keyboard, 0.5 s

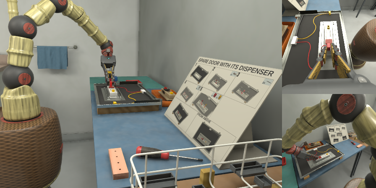R -178 242 1236, 18 71 -68, -97 0 -25, 15. Camera 301, 1 25 97, 100 -2 0

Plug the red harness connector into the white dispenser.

> r7 w3 z9
